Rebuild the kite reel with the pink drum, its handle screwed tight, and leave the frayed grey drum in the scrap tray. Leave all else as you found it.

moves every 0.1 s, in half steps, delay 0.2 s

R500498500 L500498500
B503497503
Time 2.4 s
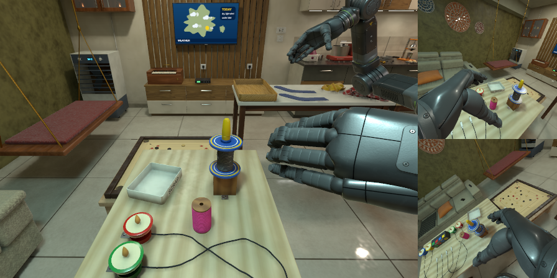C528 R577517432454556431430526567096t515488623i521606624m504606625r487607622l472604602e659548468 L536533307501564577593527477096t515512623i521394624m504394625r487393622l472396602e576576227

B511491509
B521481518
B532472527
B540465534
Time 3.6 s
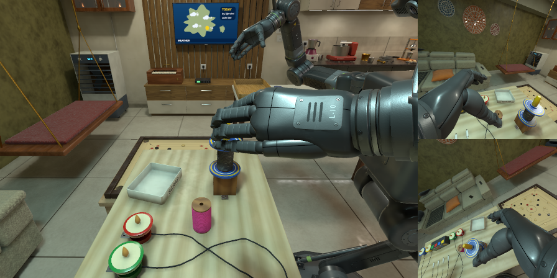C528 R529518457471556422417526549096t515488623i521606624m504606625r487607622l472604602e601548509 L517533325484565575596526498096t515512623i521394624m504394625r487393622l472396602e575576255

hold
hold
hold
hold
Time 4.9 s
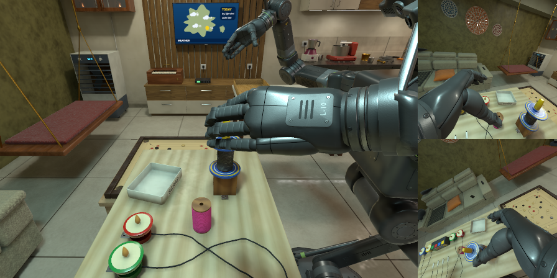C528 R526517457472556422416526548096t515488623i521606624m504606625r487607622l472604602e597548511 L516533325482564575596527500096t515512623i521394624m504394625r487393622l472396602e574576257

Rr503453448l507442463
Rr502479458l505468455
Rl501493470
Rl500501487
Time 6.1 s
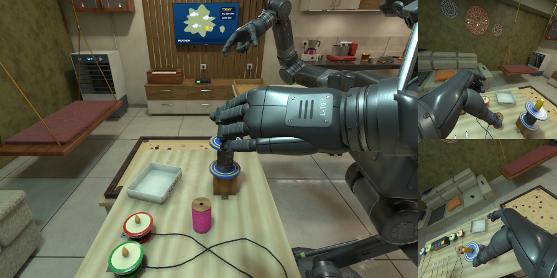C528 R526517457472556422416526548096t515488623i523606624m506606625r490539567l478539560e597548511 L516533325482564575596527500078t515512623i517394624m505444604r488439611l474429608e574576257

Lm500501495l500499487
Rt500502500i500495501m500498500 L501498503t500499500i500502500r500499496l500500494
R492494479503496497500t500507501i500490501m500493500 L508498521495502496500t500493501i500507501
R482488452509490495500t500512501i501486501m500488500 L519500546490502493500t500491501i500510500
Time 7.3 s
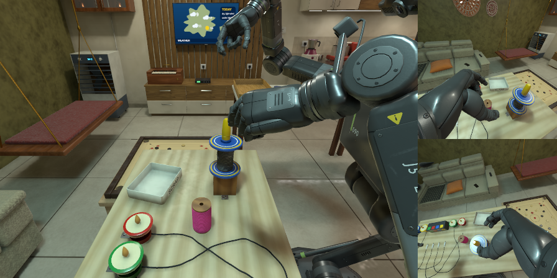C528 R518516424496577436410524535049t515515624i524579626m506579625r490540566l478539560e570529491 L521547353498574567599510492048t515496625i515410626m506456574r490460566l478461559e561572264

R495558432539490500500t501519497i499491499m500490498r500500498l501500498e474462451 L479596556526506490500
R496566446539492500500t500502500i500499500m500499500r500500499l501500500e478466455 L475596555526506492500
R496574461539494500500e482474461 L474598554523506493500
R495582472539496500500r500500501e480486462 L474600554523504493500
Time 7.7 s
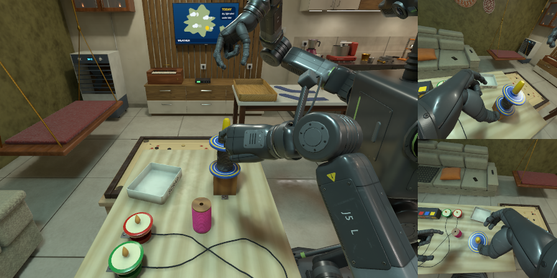C528 R516526409502591459407517533034t515524624i523573625m506572624r490540566l479539559e565520481 L517565365507560580599505488052t515499624i515407625m506456575r490460566l478461559e567590269

R493582481540498503500i500502500e483484464 L474598554523504493500
R493574490540500505500e489478466 L473594551523504493500
R495558496532500506500e492480470 L478580543519504493500
R498544499524500504500e495484478 L485560533513502495500
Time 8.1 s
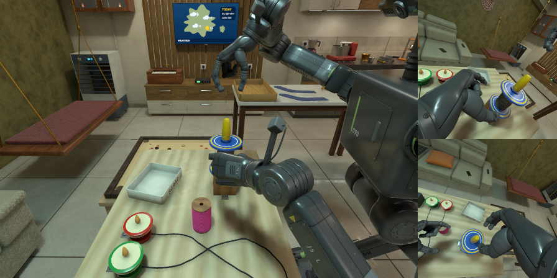C528 R515540405503598481406509534043t515517624i524576626m506576625r490540566l479539560e562517476 L513582375512547587599502485052t515499624i515408626m506456575r490460566l478461559e573601275

R499526502514502502500e498488486 L494532519508502497500
L499510508
hold
hold
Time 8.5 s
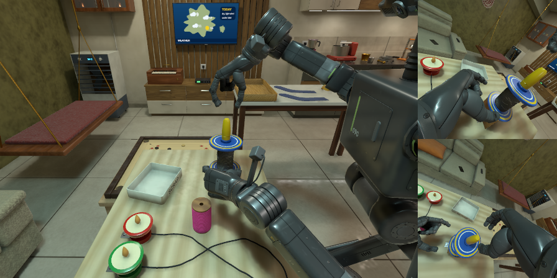C528 R513550405500600500406500535044t515517624i524576626m506576625r490540566l479539560e561514471 L509594382516537591599500483052t515499624i515408626m506456575r490460566l478461559e576608281

hold
hold
L502496501
R504496502 L504494502
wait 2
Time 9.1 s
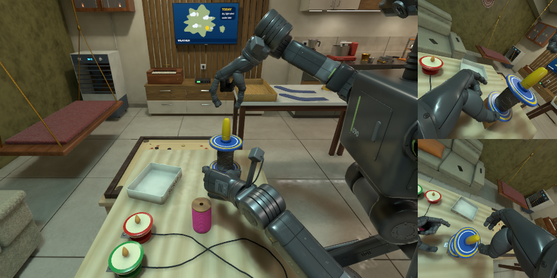C528 R513551405500600500406500535044t515517624i524576626m506576625r490540566l479539560e561514471 L509595382516537591599500483052t515499624i515408626m506456575r490460566l478461559e576608281

R504498502
hold
R504500502t500502500i500498500m500499500 Lt500498500i500501500
R502514501t500506500m500498500r500500499l500500499 L505500518t500495497i500504497
R502532501t500502500m500499500r500500499 L508504536t500495496i500504496
R502550501t500503500i500498500m500498500 L510506555t500497499i500502500
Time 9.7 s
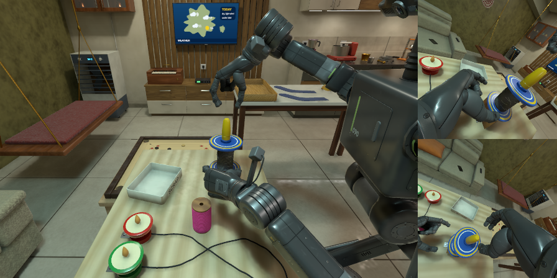C528 R513550405500600500406500535043t515518624i524576626m506576625r490540566l479539560e561514471 L509594382516537591599500483052t515499624i515408626m506456575r490460566l478461559e576608281

R501556503t500499500r500500501 L511506562t500493499i500506502m500500498r500500499l501499499
R502558501r500500501l500500501 L512506565t500500499i500501499m500500499r500500501l501500500
R502554501t500501500i500498500m500499500 L513506563t500495502i500507498m500500499r500500499
R503548499t500507500i500493500m500493500 L511506558t500490502i501512498m500500497r500500497l500500498
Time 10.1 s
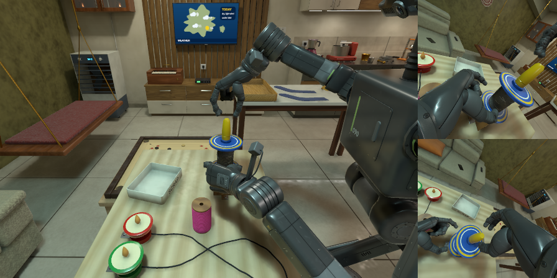C528 R513559405500600500406500535037t515521624i524573625m506573625r490540566l479539559e560518472 L511596391516537591598500483043t515492622i515412624m506456574r490460565l478461559e574612289

R502540501t500512500i500488500m500488500 L511504549t498502499i500497498m500500501r500500501l500500501
R502524501t500512500i500488500m500488500 L507502529r500500501l500500501
Rt500504499i500497499m500498499r500500499l500500499 L505500513t500508499i499491500
Rt501510497i499497498m500497498r500500497l500500498 Lt501505500i500497500
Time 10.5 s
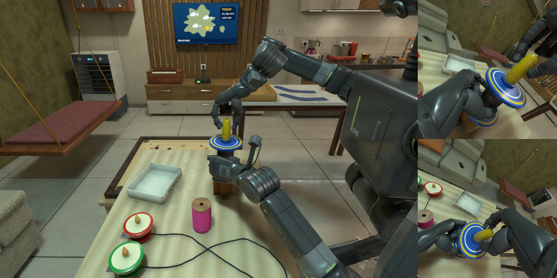C528 R513569405500600500406500535025t515527625i524567626m506567625r490540566l479539560e558523473 L512597402516537591598500483033t515486623i516421622m506456572r490460564l479461558e573616299

Rt502518494i498493497m500494496l501500497 Lt500500497i500501497
Rt502519493i498491497m500492496r500500497 Lt500494490i500507488
Rt502519494i499489497m500491497r500500497l501501497 Lt501488486i501511487
Rr500500497 Lt502489489i502511491
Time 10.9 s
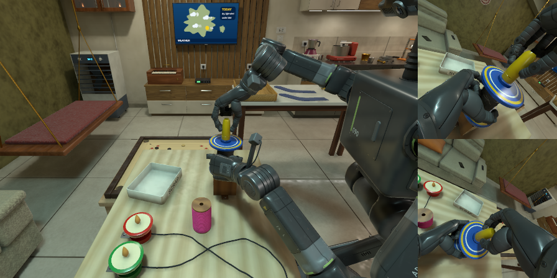C528 R513571405500600500406500535019t515530624i524564625m506565625r490540564l479539558e558523473 L513597404516537591599500483043t515493620i515414619m506456574r490460566l479461559e573616301

Rr500500497l501501498 Lt501496498i500499500
Ri498490497r500500497l500500498 Li500502500m500500499r500500499l500500499
Lt499499503m500500497r500499498l500499498
Rr500501497l500500498 Lt499499500r500500497
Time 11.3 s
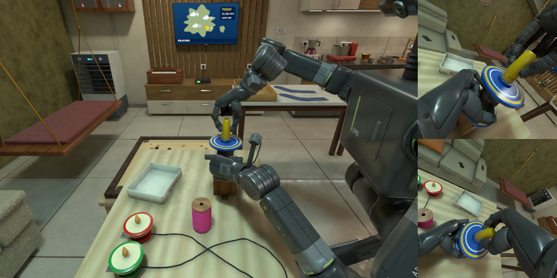C528 R513571405500600500406500535019t515530624i525564625m506564625r490540561l479540555e558523473 L513597404516537591599500483029t516484609i516423609m506456574r490460566l479461559e573616301

Lt500498500m500500497r500500497l501499498
L502502501m500500498r500499498
Rr500501499l500501499 L502504501
L502504501t500498499m500500499l500500499
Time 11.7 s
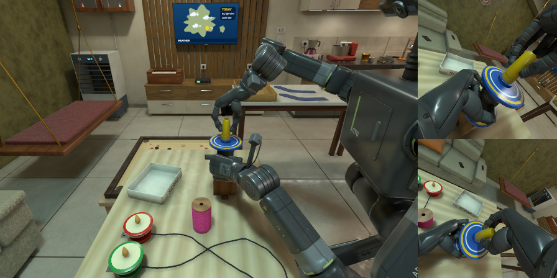C528 R513571405500600500406500535019t515530624i524564625m506564625r490541558l479540553e558523473 L513597404516537591599500483029t515484611i516424609m506456571r490460563l478460557e573616301

Li500501499
Rr499501499l500501499
L502500501t501497498i501503498
Lt501496497
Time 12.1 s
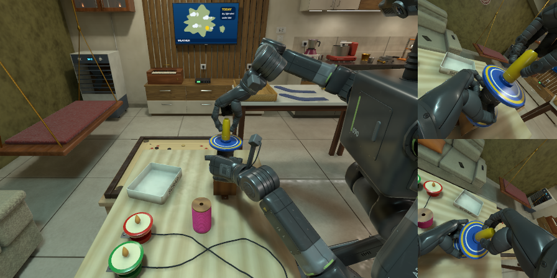C528 R513571405500600500406500535019t515530624i524564625m506564625r490542556l478541551e558523473 L513598404516537591599500483029t515484610i516424608m506456570r490459562l479460556e574616300

R503498499500484500500 Lt501495497i501504499m500500499r500500499
R503500499500444500500t502517495i498491498m500492497r500501500 Li500505499l500500499
R502500501500408500500t502516495 Lt500493498m500500498r500500498
R504502502500390500500m500493497 Li500506499l500500498
R504502502500390500500 Lt501492498i501507498m500500498r500499498
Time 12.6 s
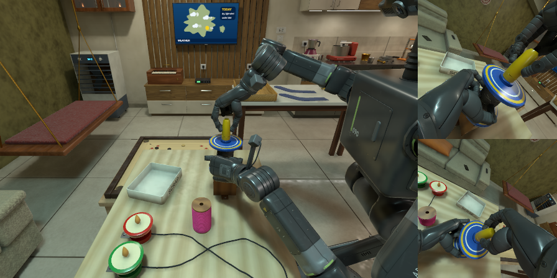C528 R513570405500600500402500522019t516530624i524564625m506564625r490542556l478542551e559524476 L513598404516537591599500483029t516484608i516424608m506456569r490459561l478460556e574616300

R503500499498394499500
R503500499498406499500t501511497i499494498m500495498 Lt501491498i501508498m500500498r500499498l500499499
R503500499497440501500t500503500i500498500m500499500
R503500499499484502500t500499500i500501500m500501500 Lt501489497i501510497m500499498l500499499
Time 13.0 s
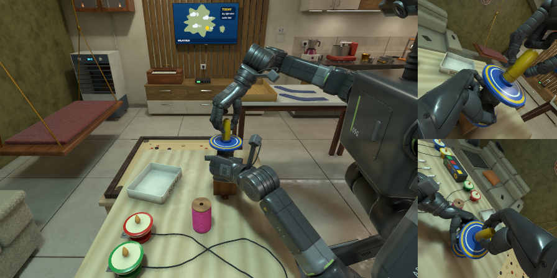C528 R513570405500600501417501444019t516530624i524564626m506564625r490543556l478542551e567534490 L513598404516537591599500483029t516484608i516424608m506456567r490458559l478460554e574616300

R503500499500540500500t500499500i500502500m500502500
R503500497501580498500t500499500i500502500m500502500 Lt502488497i502511497m500499498r500499498l501500499
R503498497500606500500t500498500i500503500m500502500
R503498499500618500500t500496500i500505500m500505500r500499502l500499501
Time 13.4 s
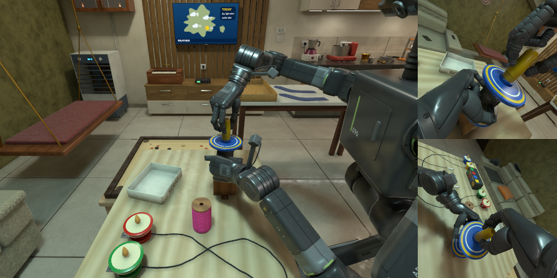C528 R513571405500600500417500444023t515527624i524566626m506566625r490543556l478542551e567533489 L513598404516537591599500483028t516483608i516424608m506455564r490458558l478459553e574616300

R500498500500622500500m500505500l500498504
R500496500502622501500t500497500m500503500r500498506l501497504 Lt501489497l500499499
R503496499502622501500r500499504l501499505e461442392
R503496499502624501500m500499500e480412384
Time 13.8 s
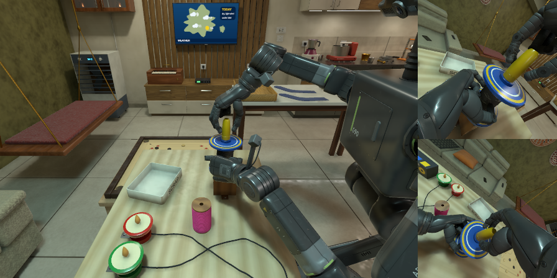C528 R513571405500600499402501519032t515524624i524571626m506571625r490542558l478540553e559525475 L513598404516537591599500483028t516483608i516424608m506455563r490457556l479459552e574616300

R502496501503622499500r500500502l500500503e499396377
R502494501503624499500r500500502e505414377
R504496502500624500500r500500502l500500502e505442386
R502496501499624502500t500502500i500497500m500499500r500500503l501500502e496480406
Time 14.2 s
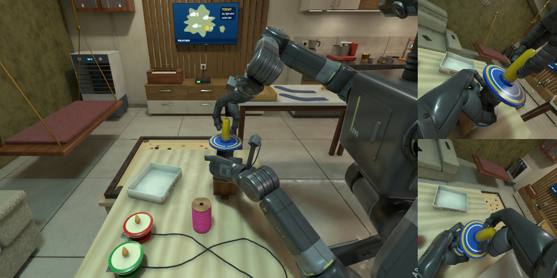C528 R513571405501600500447500585033t515523624i524571626m506571625r490541563l478539558e557508452 L513598404516537591599500483028t516483608i516424608m506455563r490457556l478458551e574616300

R502496501499622502500t500508500i500491500m500493500
R502498501500620500500t500509500i500491500m500491500
R504500502501584498500t500505499i499497499m500498499l500500499
R504498502500536500500t501508497i499496498m500499498r500500498l500500498
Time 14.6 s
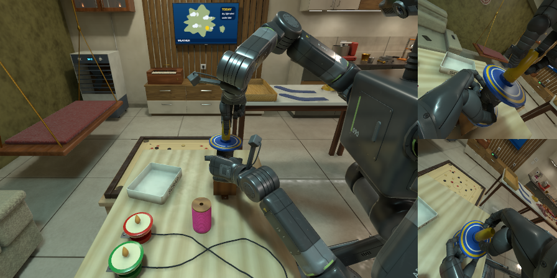C528 R513570405499600500518500598028t515525625i524568626m506569625r490541565l479539560e556506439 L513598404516537591599500483028t516483608i516424608m506455563r490457556l478458551e574617301

R504498502500470500500t502513495i498494497m500496497r500500497l501500497
R504498502500418500500t502513496
R504498502500388500500t501513497i499491498m500495499r500500497l501501497
R503498503500380500500i499491498r500500497
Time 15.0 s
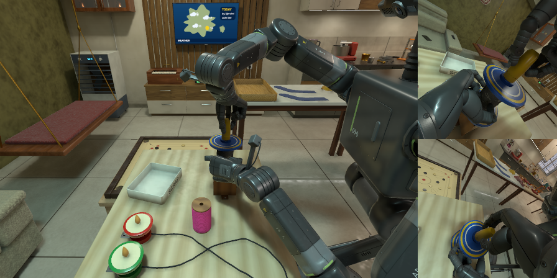C528 R513571405500600500546500589020t515530624i524566625m506565624r490541564l479539558e554509437 L513598404516537591599500483028t516483608i516424608m506455563r490457556l478458551e574617300

R501498503500376500500l500500498e530470570
R501498503498376499500r500500497l500500498
R502498501498378499500e528500598
R502500501500380500500r500501497l500501498
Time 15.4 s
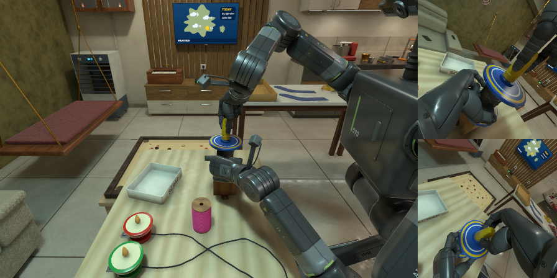C528 R513571405500600500459500591019t515530624i524566625m506564624r490541560l479540555e560502451 L513598404516537591599500483028t516483608i516424608m506455563r490457556l478458551e574617300

R502500501500378500500t501511497i499493498m500496499l500501498
R503500499500378500500t501509497i499494498m500497499r500501498
R503500499498382499500l500501499
R503500499498384499500t501510497i499493498m500496499r499501499l500501499e535548588
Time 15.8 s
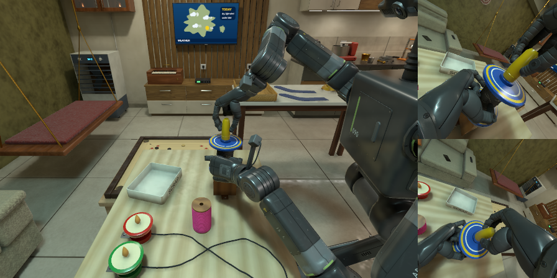C528 R513571405500600500409500541019t515530624i524565625m506564624r490541558l479541552e564505467 L513598404516537591599500483028t516483608i516424608m506455563r490457556l478458551e574617300

R503500499500392500500t501509498i499494499m500497499
R503498499499398502500t501510498i499493499m500496499r500501499
R501498498497410501500t501509498i499495499m500497499
R501500498497440501500t501503499i500498499m500499500
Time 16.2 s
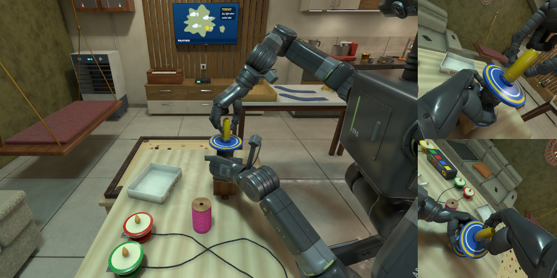C528 R513571405500600501409501458020t515530624i524565625m506564624r490542556l478542551e571517487 L513598403516537591599500483028t516483608i516424608m506455563r490457556l478458551e574616300

R501500498500480500500t500500499i500501500m500501500r500499500
R503500497502530501500t500499500i500502500m500502500
R503498497503568499500t500499500i500503500m500502500
R503498497500592500500t501499500i500503500m500503500
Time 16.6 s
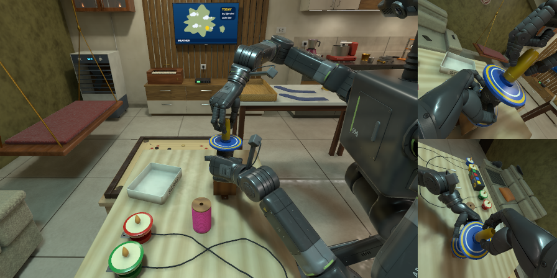C528 R513571405500600500427500432022t514528624i524565625m505565624r490542556l478542551e571521489 L513598404516537591599500483028t516483608i516424608m506455563r490457556l478458551e574617300

R502498501500604500500t501498500i500503500m500503500e485436441
R502498501502610501500
R500496500502616501500
R500496500502622501500t500498500r500498502l500499501
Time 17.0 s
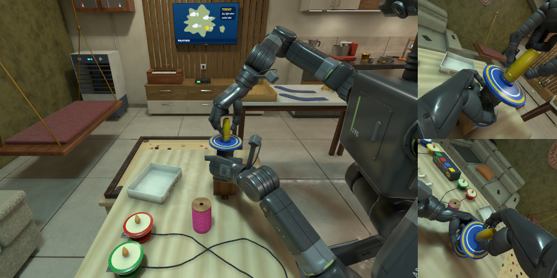C528 R513571405501600500401501487028t515526624i524569625m505569624r490542556l478542551e569509479 L513598404516537591599500483028t516483608i516424608m506455563r490457556l478458551e574616300

R500496500502624501500t500498500i500501500r500499506l501498505 Lt502489498i501511496m500500499
R502496501502624501500m501501501l500499504e466480386
R502498501502624501500r500500504l500499503
R504496502502624501500t500499500r500500502l500500502
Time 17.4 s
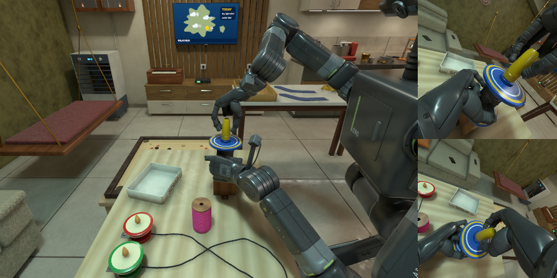C528 R513571405500600499416501555030t515524624i524570625m505569624r490540558l478540553e563504464 L513598404516537591599500483028t516483608i516424608m506455563r490457556l478458551e574616300

R504498502501622498500r500500502e476512412
R504498502501620498500t500503501i500496500m500496500r500500504l501499504e483512422
R503496499500622500500t500509501i500491500m500490500e474534445
R502496501500608500500t500501500i500499500m500499500e477536463
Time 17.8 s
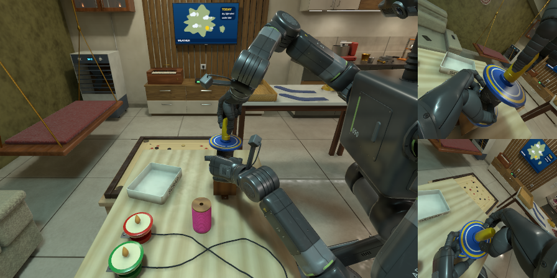C528 R513571405500600500485500599032t515523624i524571625m506571625r490540563l478540556e557504445 L513598404516537591599500483028t516483608i516424608m506455562r490457556l478458551e574617301

R501498503500566500500t501506498i499497499m500497499r500500499l500500499
Rt502510496i499495498m500496497r500500497l500500497
Rt502514496i499492498m500493497l501500497
R504498502r500500497l501501497
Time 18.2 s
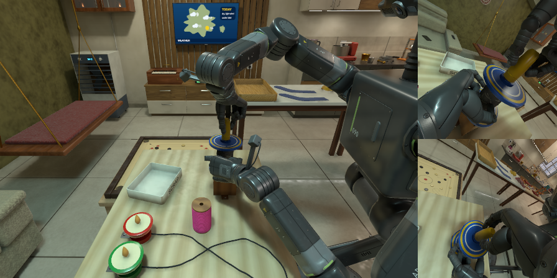C528 R513570405500600500552500585024t515528624i524567625m506566625r490540566l479539559e554509436 L513598404516537591599500483028t516483608i516424608m506455562r490457556l478458551e574617300

Rr500500497
Ri499493498m499494498r500500497l500500498
R503498503500468500500t501513496r500500497l500500498e502498514
R503500503500422500500i499492498r500500497l500500498
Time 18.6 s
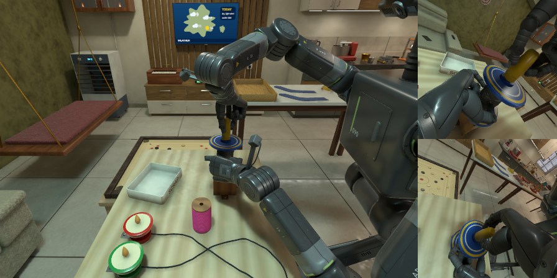C528 R513570405500600500553500585020t515530623i524566625m507564624r490540561l479540555e554509436 L513598404516537591599500483028t516483608i516424608m506455562r490457556l478458551e574617300

R504500502500388500500e521466540
R504498502500380500500t500513497r500501498l500501498 Lt502487496i502512496
R503498503500378500500
R501500503500378500500
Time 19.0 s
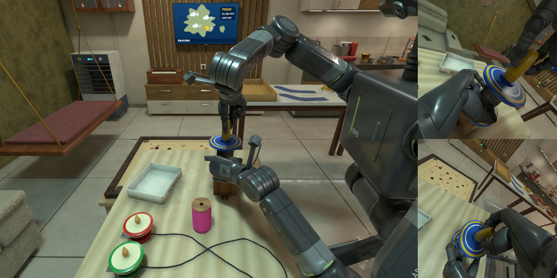C528 R513571405500600500513500599019t516530623i524565625m506564624r491540559l479540553e556506440 L513598404516537591599500483028t516483608i516424608m506455562r490457556l478458551e574617300

R501500503500378500500r499501499l500501499
R502500501498378499500
R502500501498378499500
R502500501500378500500m501495499r500501499
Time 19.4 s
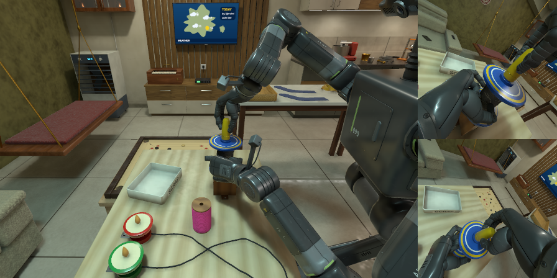C528 R513570405500600500428500569019t515530624i524565625m505564624r490541557l478541551e563503461 L513598404516537591599500483028t516483608i516424608m506455562r490457556l478458551e574616300

R502500501500380500500
R503500499498386499500
R503502499498392499500
R503502499498400499500
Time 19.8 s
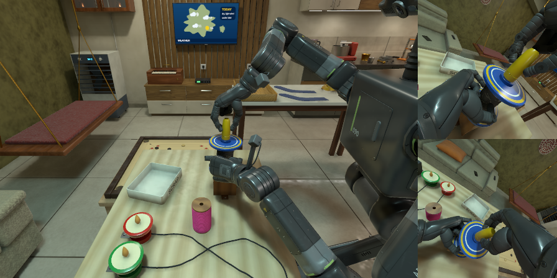C528 R513570405500600501400500504019t515530624i524565625m506564625r490542556l478541551e568509477 L513598404516537591599500483028t516483608i516424608m506455562r490457556l478458551e574616300

R503502499498408499500t501510497i499494498m500495498r500501500e510548537
R501500498498438499500t500504499i499498499m500498499
R501500498498476499500t500499500i500501500m500501500r500499500
R503500497499526497500t500499500i500502500m500502500r500499500
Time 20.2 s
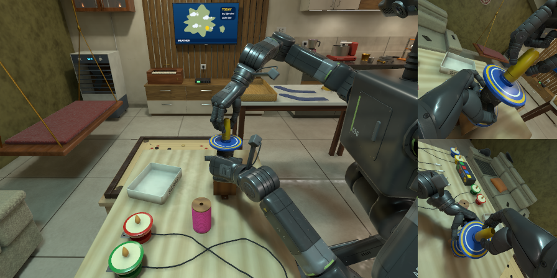C528 R513570406499600500425500434020t514530624i524565625m506564625r490543556l478541551e572521490 L513598404516537591599500483028t516483608i516424608m506455562r490457556l478458551e574616300

R503500497501566498500t500499500i500502500m500502500
R503500497500592500500t500499500i500503500m500502500
R503498499500602500500t500497500i500503500m500504500
R500498500500610500500t501497500
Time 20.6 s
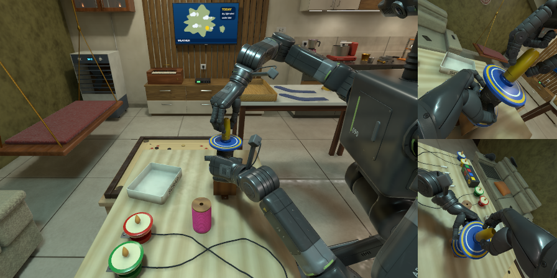C528 R513571406501600500416501445024t514528624i524567625m506567625r490542556l478541551e571518488 L513598404516537591599500483028t516483608i516424608m506455562r490457556l478458551e574616300

R500496500502618501500t501497500r500500501l500499501e467442404
R500496500502622501500r500498503l501498503
R503496499502624501500r500499506l500498505
R503498499500624500500t500499500i500501500e465480388
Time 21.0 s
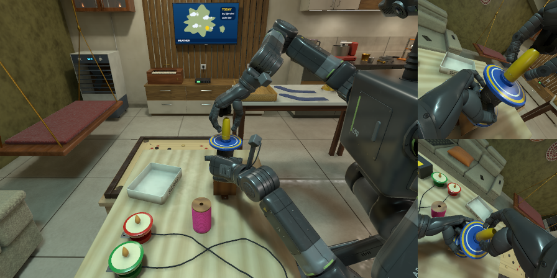C528 R513571406500600500403500524031t515524624i524570625m506570625r490542557l478541552e565505469 L513598404516537591599500483028t516483608i516424608m506455562r490457556l478458551e574616300

R502498501500624500500r500500503l500500502
R504498502501622498500r500500502l501500502
R504498502501622498500r500500502e472514411
R504498500501622498500t500502500i499498500m500497500r500500503l500500503e482510417
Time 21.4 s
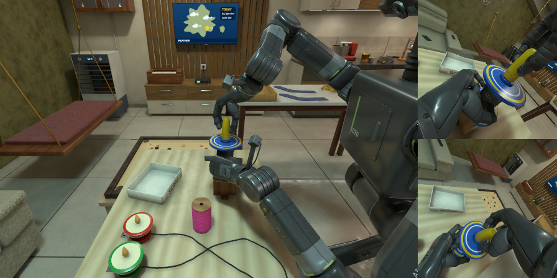C528 R513570405499600499444500583032t515524624i524570625m506571625r490541562l478539556e560503454 L513598404516537591599500483028t516483608i516424608m506455562r490457556l478458551e574617300

R503496499500622500500t500508500i499493500m500492500e475532443
R502498501500610500500t500511500i500490500m500489500l500500502
R503500503500570500500t501500500i500500501m501500500e483526479
R503500503500516500500t502503499i499500500m500500499r500500499l501500499
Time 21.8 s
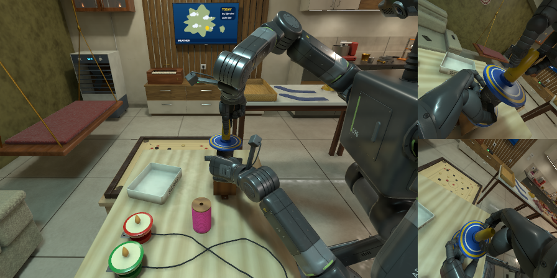C528 R513570405500600500524500597027t515526624i524568625m506567625r490540565l478539559e556506439 L513598403516537591599500483028t516483608i516424608m506455562r490457556l478458551e574617300

R504500502499454502500t503510497i499498499m500498498r500500497l501500497
R501498503499408502500t501509498e520466524
R501496503500384500500t500506499i500498499m500499500r500500497l501500497
R503498503500378500500t500506498i499496498m500498499r500500497
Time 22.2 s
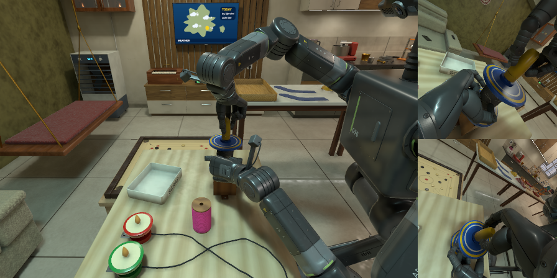C528 R513571405500600500534500594021t516529624i524567625m506565624r490540564l479539558e556506439 L513598404516537591599500483028t516483608i516424608m506455562r490457556l478458551e574617300

R503498503500376500500t500508498m500497499l500500498
R502498501500376500500t500509497i499495498m500496498r500500497l500500498
R502498501500380500500t500511497i499494499l500500498
R502498501499378502500t499508498i500495499m500497499r500501497l500501498
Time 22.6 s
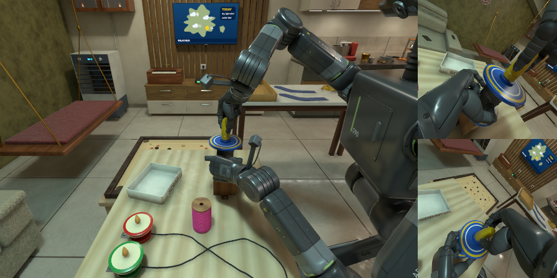C528 R513571405500600500463500593021t516530624i523567625m506564624r491540561l479539555e559502448 L513598404516537591599500483028t517483608i516424608m506455562r490457556l478458551e574617300

R502498501499378502500t499505499i500496500m500498500l500501498
R504498502500378500500
R503498499500382500500i499497499r499501499l500501499
R503498499498386499500t500507499i499496499m500496499e531554586
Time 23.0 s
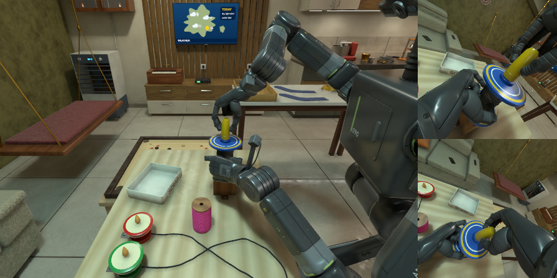C528 R513571405500600500407500536021t515530624i524567625m506565624r491541558l479540552e565504468 L513598403516537591599500483028t516483608i516424608m506455562r490457556l478458551e574617300

R503498499498394499500t500503500i500499500m500499500r500500499
R503498499500402500500t501500500i500501500m500501500r501499501l500499501
R501498498499418502500t500499500i500502500
R500498500499450502500t500498499i500503500m500502499
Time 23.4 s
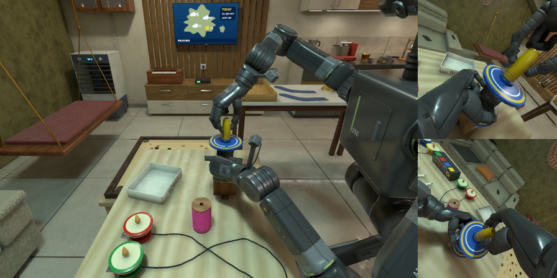C528 R513570406501600500408501461021t515529624i523566625m506565625r490541557l478541552e571514486 L513598404516537591599500483028t516483608i516424608m506455562r490457556l478458551e574616300

Rt500498499i500503500
Rt500498499m500503500
R503498499500500500500
Rt500499500
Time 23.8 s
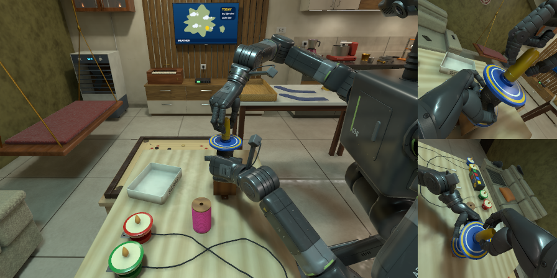C528 R513570406500600500429500430027t515527624i523569625m506567624r491540558l478540552e571521490 L513598404516537591599500483028t516483608i516424608m506455562r490457556l478458551e574616300

Rr500500502l501500502
R503498499500526500500t500498501m500501500r499499502l501499503
R503498499500560500500r499501504l500499505
R504498500502586501500r499500504e499438462
R503498499502600501500i500501500r500499503e486442448
